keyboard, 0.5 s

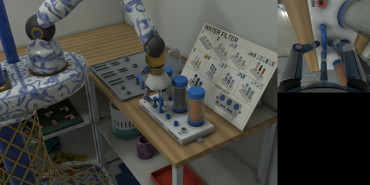R 42 717 1078, 6 100 4, 100 -6 -6, 27, tips 0 -20 146, 19 11 146, -20 12 146. Base. Camera 782, -3 52 85, 100 6 0

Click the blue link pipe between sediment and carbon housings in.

> r9 z2 thumb 0 -1 0
